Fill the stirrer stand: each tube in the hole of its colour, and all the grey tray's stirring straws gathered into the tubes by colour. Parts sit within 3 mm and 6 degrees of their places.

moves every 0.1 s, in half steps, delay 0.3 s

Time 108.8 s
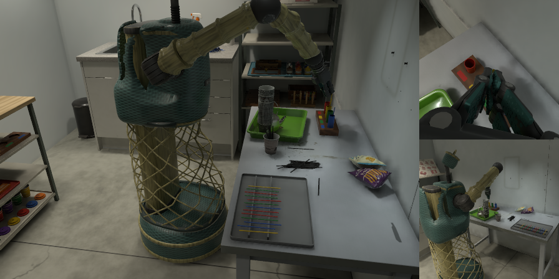C527 R649656671548585520538500407003e551540588

Re500500500
hold
hold
hold
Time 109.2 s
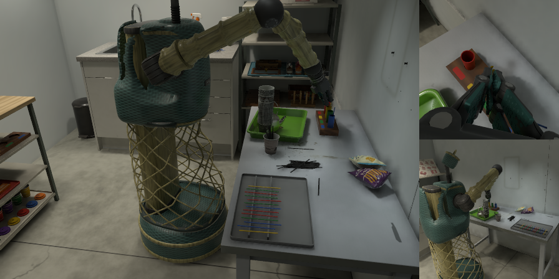C527 R649666671548585520538500407003e554544591

R500500500
R498500499
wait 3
R500500500500500500505
hold
hold
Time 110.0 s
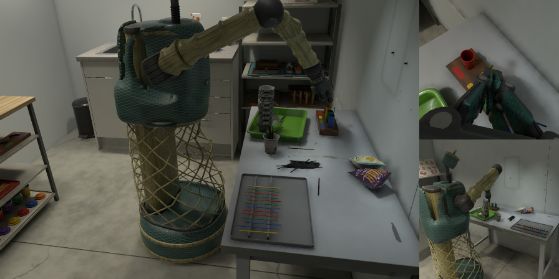C527 R649666671548585520538500407003e554544591

hold
R496490499
R489474496
R481464489498502506500
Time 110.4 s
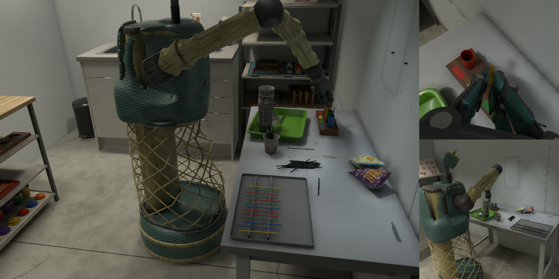C527 R649666671548585520538500407011e554544591

R477466481497506516500
R469474472498508525500e489510447
R463480455498508529500e487518434
R456484434498508529500e480514429
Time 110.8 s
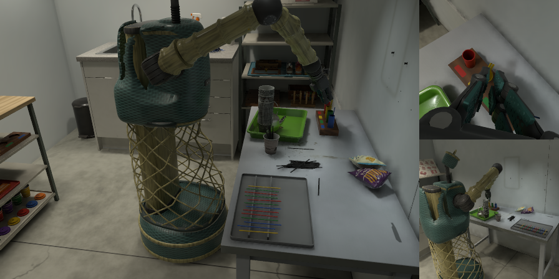C527 R646662669547586519537500407011e552541589

R450488419496508530500e475510427
R445494409496508530500e471510424
R445500402496508528500e469510425
R447506399497508527500e466510429
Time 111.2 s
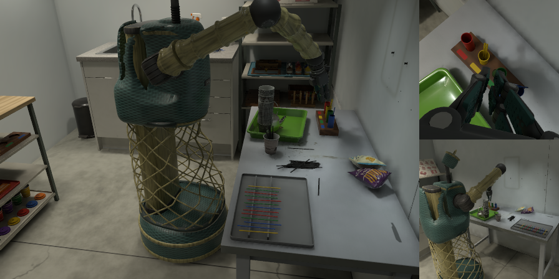C527 R637657658528595514530505405011e547543573

R447508397498508525500e463512430
R447508399498508525500e462510434
R448510399498506525500e462512438
R448512399496506522500e464514441
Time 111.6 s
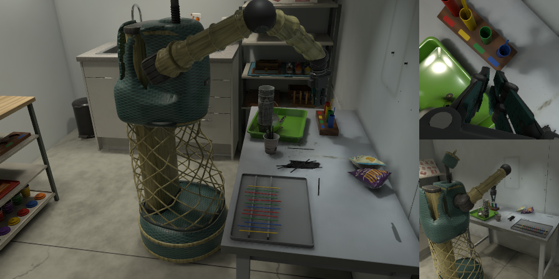C527 R627656639512599512524508403011e541544561

R449516397496506522500e463514442
R449516397496506522500e464514447
R451516398497506520500e462514451
R450518400497506520500e462514453
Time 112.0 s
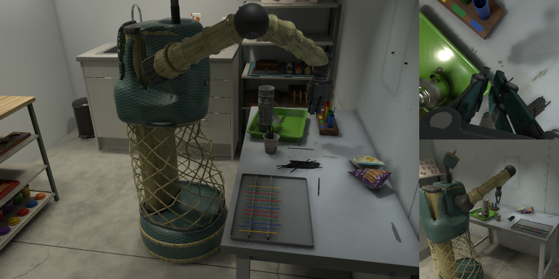C527 R615658618496599510518511402011e533546547

R448518399497506520500e463516455
R448518399496506522500e464516458
R450518400496506522500e467518461
R451520398497506520500e468518463
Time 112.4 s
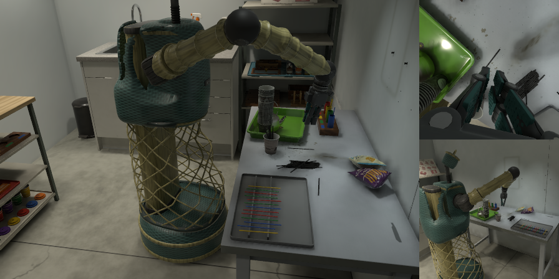C527 R603662594480598509511512401011e522550533

R451520398495506520500e469516468
R450520400495506521500e472516471
R450522400496506522500e476520472
R452522401496506522500e480524474
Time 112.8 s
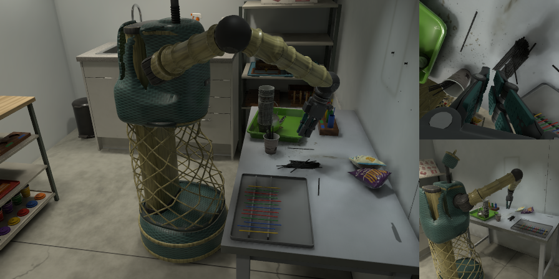C527 R592666572467594509505512401011e514554524

R450524402496506524500e483524477
R450524402496506524500e488524481
R450526402497508527500e493528485
R450526406496508528500e500530489
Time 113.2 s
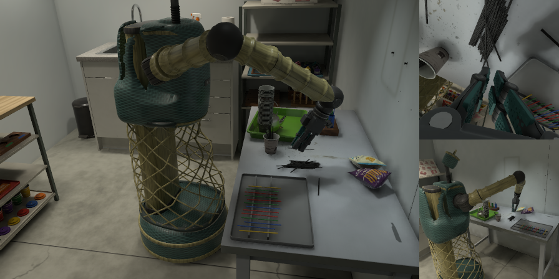C527 R583670553455589509499510401011e510557520

R451526411496508530500e509534493
R457524423496508530500e518536498
R464522441496508530500e524536504
R472518460494506530500e529536508
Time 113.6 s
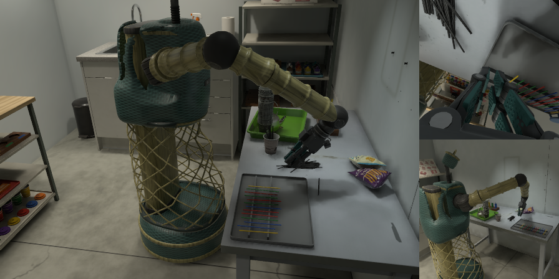C527 R572675532439579511492508401011e508563516

R481514476495506526500e532532511
R487508489496504518500
hold
R499498502499500502500
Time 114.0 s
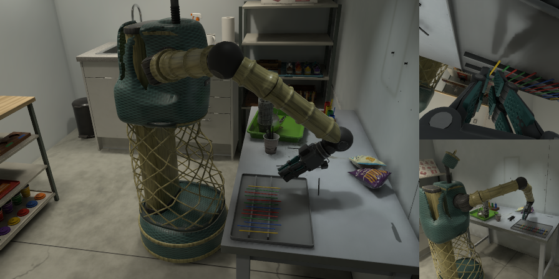C527 R563680518423562514484502401011e513572516

hold
R502500501
R495508502
R486522504
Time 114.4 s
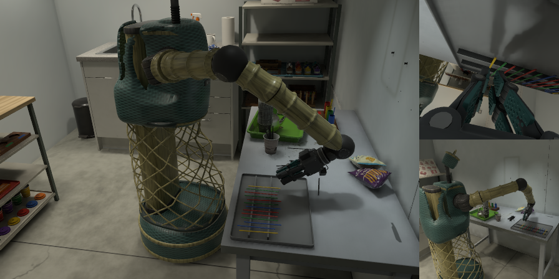C527 R562681517420558515482500402011e514573517

R482532504
R483534505
R489526502
hold
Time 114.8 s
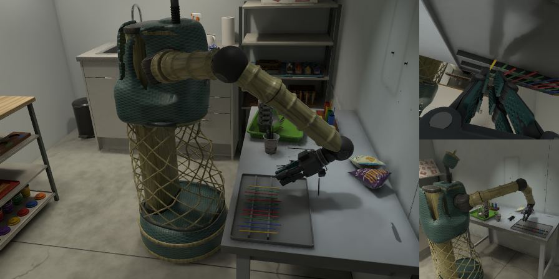C527 R560684518420558515482500402011e514575516

R497500501
hold
hold
R500500500500500500496
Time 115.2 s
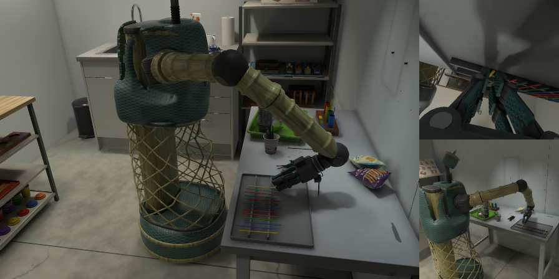C527 R558689518419557515482500402011e514576516

hold
hold
hold
hold
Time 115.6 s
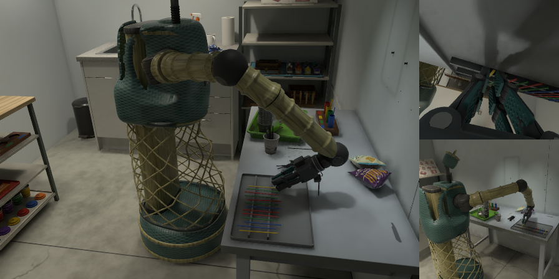C527 R558689518420558515482500402004e514576516

hold
R499482502e491494495
R501466503
R504462508500498489500
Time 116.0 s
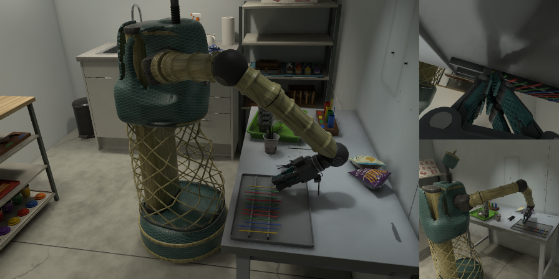C527 R558689518420558515482500402003e514576516

R511466517501494479500
R520462528503492473500
R529460544504490472500e465458492
R538458562504492470500e470460496
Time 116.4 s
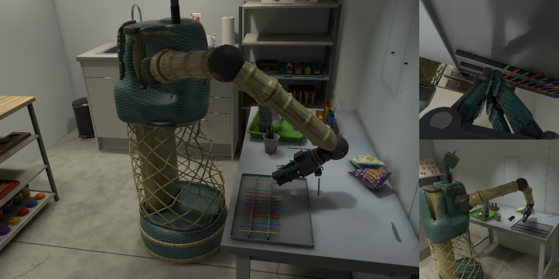C527 R559682520424564513484502401003e509570515

R544458575504492470500e480460503
R549458583504492472500e492464510
R554458589503492473500e502468513
R555462591502494475500e509470518
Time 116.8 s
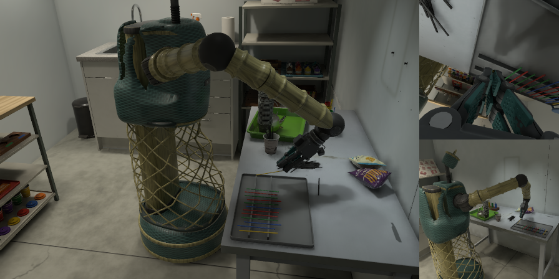C527 R566674530437577511491507401003e504563514

R555464591504494478500e514474520
R553468591504494478500e519476524
R553470591504494478500e521478524
R554470593503494480500e524480528
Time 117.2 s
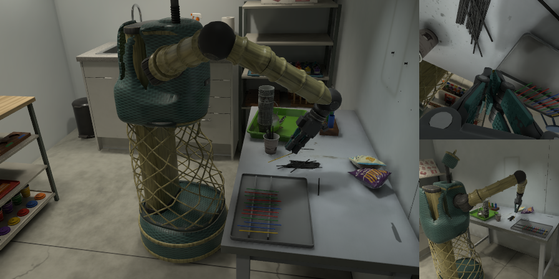C527 R579665551454588508499509400003e505554518

R556468594503494480500e529480531
R558470595503496480500e530480534
R554472593505496480500e532482535
R554474593505494480500e534484535
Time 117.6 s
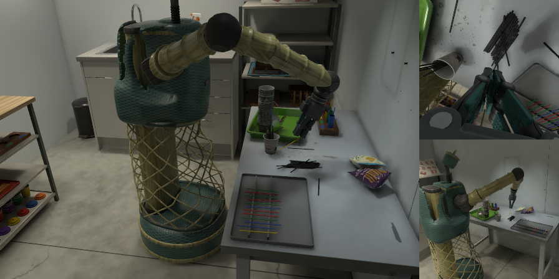C527 R589659568466594508505510401003e509550523

R554474593503494480500e535484538
R554474593503496480500e534484542
R554474593503494480500e535484544
R553474591503494480500e535486544
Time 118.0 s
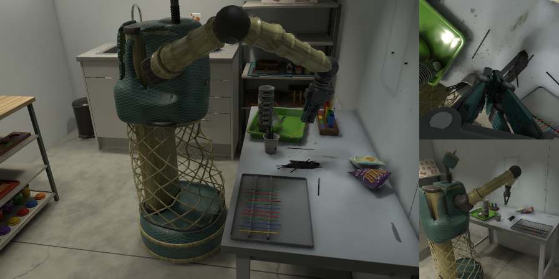C527 R603652591481598509512511401003e518545533

R555476591503494480500e535486546
R556476594503494480500e535488551
R556476594504494478500e535486552
R556476594504494478500e533486552
